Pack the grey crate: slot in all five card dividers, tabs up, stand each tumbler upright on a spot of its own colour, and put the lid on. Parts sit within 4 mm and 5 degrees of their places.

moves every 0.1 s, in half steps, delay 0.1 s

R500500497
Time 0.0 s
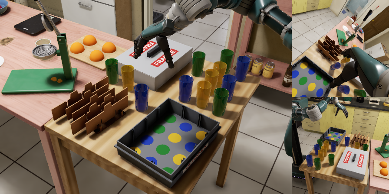C539 R503635460500600500414501551096t515488623i521606624m504606625r487607622l472604602e578606508

hold
Ri501500500r500489501l500498501
Ri502500500m501500500r500458494l502476507
Rm502500500r502436467l506446496
R503498497m502500500r503447447l507438468
Ri501500500r502475452l504461454
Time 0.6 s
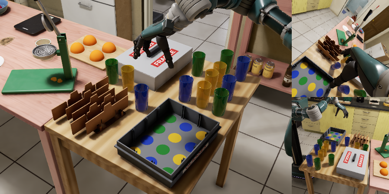C539 R503636460500600500414501551096t515488623i523605624m505606625r488565615l474579609e578606508

Rl501487464
Rl501500485
Rl501500497
R499500496r500500499l501500498
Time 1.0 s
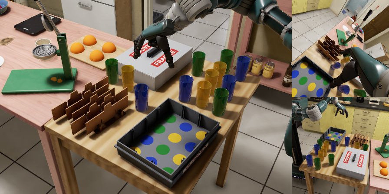C539 R503635460500600500414501551096t515488623i524605624m506606625r490540567l478539564e579606508

R498502493496500501500
R497506486489502500500l500500498
R497508477480504500500l500500498e503506503
R494512469470506502500e503508503
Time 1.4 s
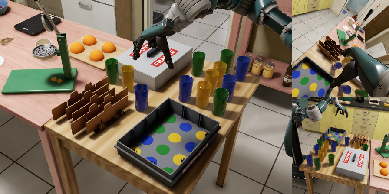C539 R502636459500600496414502551096t515488623i524605624m506606625r490540566l479539562e578607508

R492512462462510502500e507510507
R491512455453512500500e503518506
R488508446445516500500e504520507
R486502442436520497500e510518510
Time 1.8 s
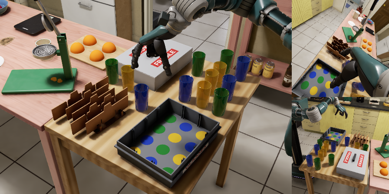C539 R501638451498595470418516554096t515488623i524605624m506606625r490540566l478539560e579609509

R485494441428526494500e510522510
R482484441419530492500e510528510
R478470445412534488500e510530510
R472458454403540482500e514528511
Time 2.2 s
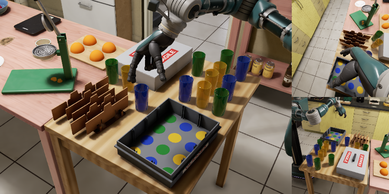C539 R497637437492569428429546553096t515488623i524605624m506606625r490540566l478539560e581613510

R467446468398544477500e514532511
R459436488390548470500e519534512
R451430511383552466500
R443430539379554461500e519534512
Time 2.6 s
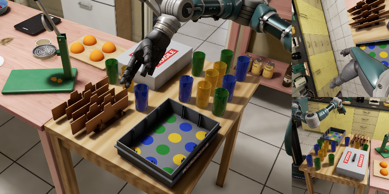C539 R489623430470507405452585522096t515488623i524605624m506606625r490540566l478539560e583619512

R438436571375554457500e519530510
R434446600370554453500e521534509
R435466629365552453500e520536508
R439490653360554455500e523536508
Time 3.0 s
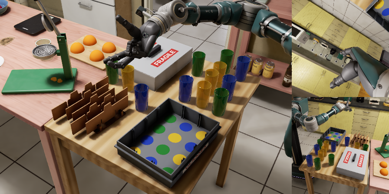C539 R474608446430451447476585453096t515488623i524605624m506606625r490540566l478539560e587626514

R448520669359554456500
R460536669361552463500
R463538639365548473500
R457526589374542481500e466526481
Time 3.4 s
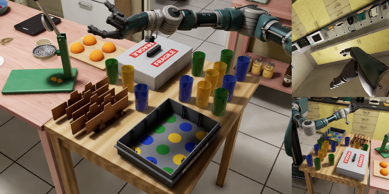C539 R462611483411465528464517408096t515488623i524605624m506606625r490540566l478539560e591632516

R451520539380536487500e441518469
R453524508387534488500e434518462
R459538494394534487500e430520455
R467548485405534484500
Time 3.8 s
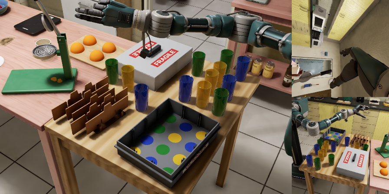C539 R453619498423519561439450439096t515488623i524605624m506606625r490540566l478539560e582636510

R477556475413532480500
R487564465420532479500
R495566453426530476500
R502568443432528473500
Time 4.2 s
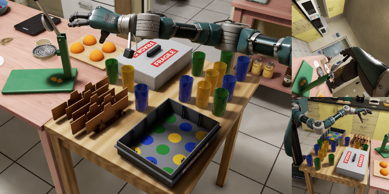C539 R449633494443566550423437495096t515488623i524605624m506606625r490540566l478539560e569641500

R509564439439526472500
R514560442447524471500
R520558456457524473500
R525558480467526474500
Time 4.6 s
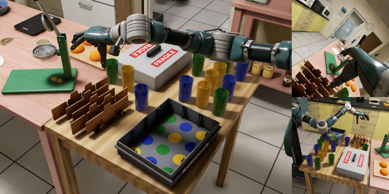C539 R451648481466591522416460536096t515488623i524605624m506606625r490540566l478539560e560644491

R528556505475528476500
R530554523484526479500e495520485
R529548531490524482500e498522487
R526540528495520485500e498518490
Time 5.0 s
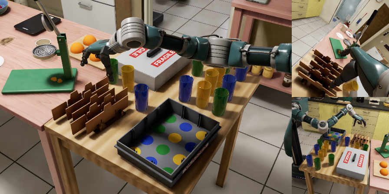C539 R457660481485599507420483558096t515488623i524605624m506606625r490540566l478539560e558648486

R519528521497514489500e498510493
R512514511498508493500
R506504503
hold
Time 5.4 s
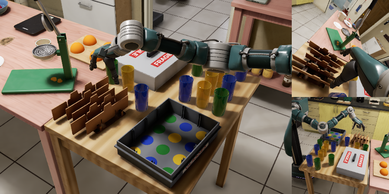C539 R462667486494600505426492567096t515488623i524605624m506606625r490540566l478539560e559650485

hold
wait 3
R501496496
hold
hold
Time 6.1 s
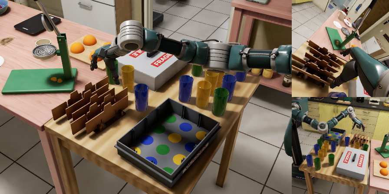C539 R462667486494600505426492567096t515488623i524605624m506606625r490540566l478539560e559650485

hold
R501504496t500505501i500491501m500494500
R501512496t500511501i500486501m500489500
R501538496t500511501i500486501m500488500
R501562496t500513500i500489500m500488500
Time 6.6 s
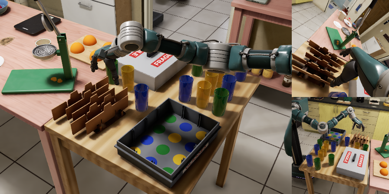C539 R462668485494600505426492567091t515493624i524597626m506601625r490540566l478539560e559651485

R501568496t500512500i500489500m500488500
R500556497t500513500i500489500m500488500
R500530497t500513500i500489500m500488500
R503510497t500512500i500488500m500488500
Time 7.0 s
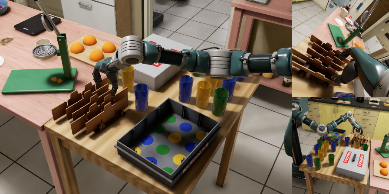C539 R462680485494600505426492567061t515508624i524582626m506586625r490540566l478539560e561657484

Rt500510500i500493500m500488500
Rt500509500i500494500m500495500
R500498497t500502500i500497500m500495500
Rt500503500
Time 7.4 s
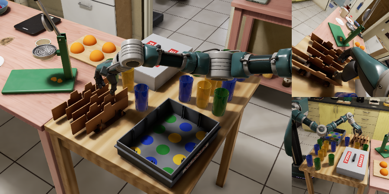C539 R462682485494600505426492567036t515521624i524572626m506572625r490540566l478539560e562658484

Ri500497499m500497499l501500499
Rt500501500i500499500m500499500
Rt500504499i500498499m500498499
Rt500501500i500501500m500500501
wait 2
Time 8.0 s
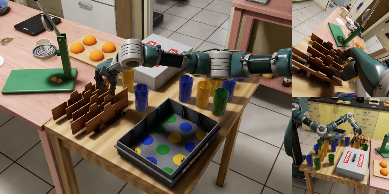C539 R462682485494600505426492567029t515525624i524568625m506569625r490540566l479539560e562658484

R503518497501502501500t500504500i500496500m500495499
R504536499t500505500m500494499
R504544499m500494500
R501536499t500504500i500496500m500496500
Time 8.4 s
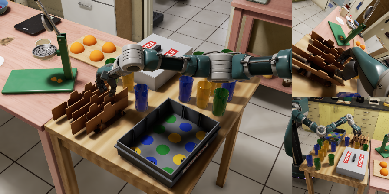C539 R462686485494600506427491567022t515528624i524565625m506565625r490540566l479539560e563660484

R501524496t500504500i500496500m500496500
R501508496t500504500i500496500m500495500
Rt500504500i500496500m500495500
Rt500504500i500496500m500495500
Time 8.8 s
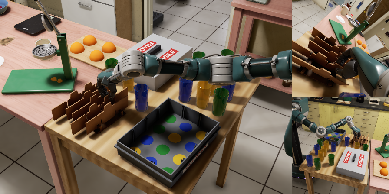C539 R462691485494600506427491567013t515532624i524561625m506560625r490540566l479539560e564663483

Rt500504500i500496500m500495500
Rt500504500i500496500m500495500
Rt500504500i500496500m500495500
Rt500504500i500496500
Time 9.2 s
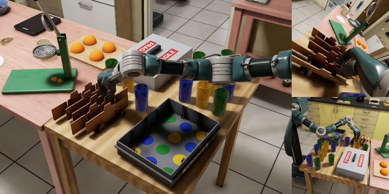C539 R462691485494600506427491567003t515537624i524556625m506554626r490540566l479539560e564663483

Rt499500500i500495500m500500499
Rt500502499i500499500m500498499
Rt501513495i499496498m500493496r500501498l500500499
Rt503526489i497491495m499487494r500500497l500500497
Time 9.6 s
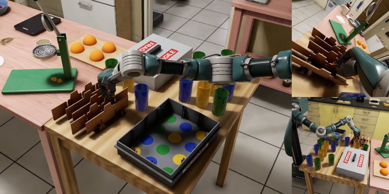C539 R462691485494600506427491567001t515537625i524553625m506553625r490540566l479539560e564663483

Rt504532484i497487493m499484491l501500497
Rt504530485r500500497
Ri497487494l501499497
hold
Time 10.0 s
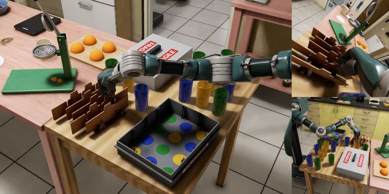C539 R462691485494600506427491567000t515540624i524552624m504552625r490540563l479539557e564663483

Rl501499498
hold
hold
hold
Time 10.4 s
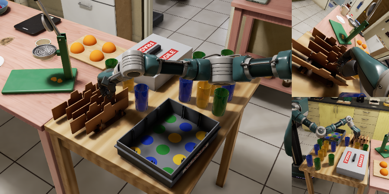C539 R462691485494600506427491567000t515540624i523553624m504552625r490540562l480538555e564663483

hold
hold
hold
hold
R501476499
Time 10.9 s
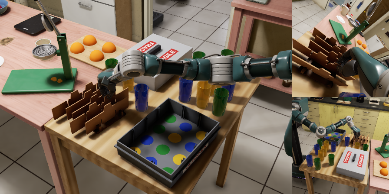C539 R462691485494600506427492567000t515540624i523553624m504552625r490540562l480538554e564663483

R501452499
R500428497e485464510
R503416494
R515408490
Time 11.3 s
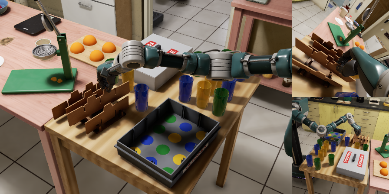C539 R462680485494600506427491567000t515540624i523553625m504551625r490540562l480538554e562659484

R531408480500498500500
R556426465e510484521
R575446453499498501500e525490535
R591472446e533502538
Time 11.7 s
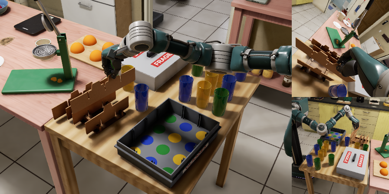C539 R471663480493600506426491567000t515540624i523553625m504551625r490540562l480538554e562653488

R598490441497498500500e533518526
R598506439e533530515
R598510439
R598514439499498499500e529522514
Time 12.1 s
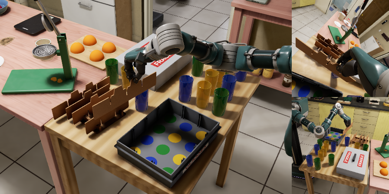C539 R490661468492600505425491566000t515540624i523553625m504551625r490540562l480538554e569656494

R596514437497498500500e529494531
R598516439497498500500e528452549
R598518439497498500500e524424556
R596524440e515422545
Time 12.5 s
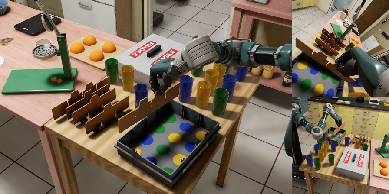C539 R510664456490599504425490565000t515540624i523553625m504551625r490540562l480538554e575655499

R591528443496498499500e508432530
R573532453e502456516
R552532466e500480508
R526522481e500494503
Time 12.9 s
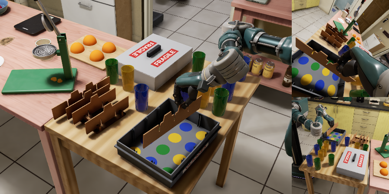C539 R527670446489599502424491564000t515540624i523553625m504551625r490540562l480538554e576641506

hold
hold
hold
hold
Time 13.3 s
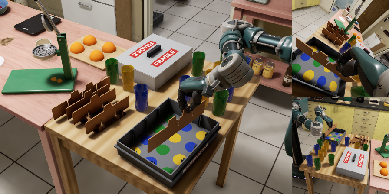C539 R529672445490600501424492564000t515540624i523553625m504551625r490540562l480538554e576641506

hold
R501500496
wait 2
R500500497
hold
R500500497500498500500
R500502497501494501500e509488511
R501502499500488503500e517480514
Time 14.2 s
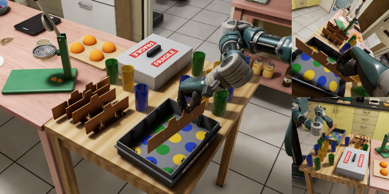C539 R529672445490600501424492564000t515540624i523553625m504551625r490540562l480538554e576641506

R503502500500486503500
R503504500500488503500e523482519
R501508499500492500500
R500508497e507482507
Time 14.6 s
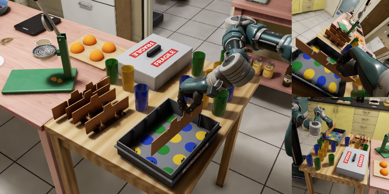C539 R529673445489599500419490557000t515540624i523553625m504551625r490540562l480538554e579637509

R501510496e503482506
R500508497e503484506
R501512499e506496506
R501514499
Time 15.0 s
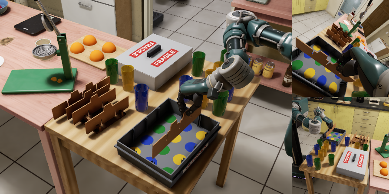C539 R529675445489599500418491556000t515540624i523553625m504551625r490540562l480538554e580634510

R503514500
R504512501
R503510500
R501508496504500499500
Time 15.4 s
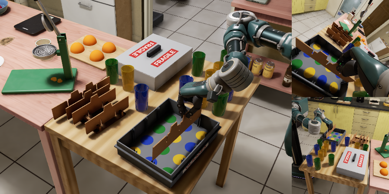C539 R530678446489599500418491556000t515540624i523553625m504551625r490540562l480538554e581635510

R498510493506500497500
R496510490507500496500
hold
hold
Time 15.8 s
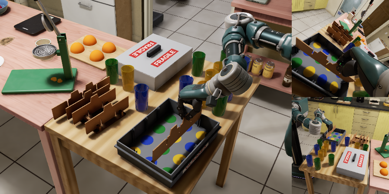C539 R529680445491600503418491556000t515540624i523553625m504551625r490540562l480538554e578636508

hold
hold
hold
R500508497
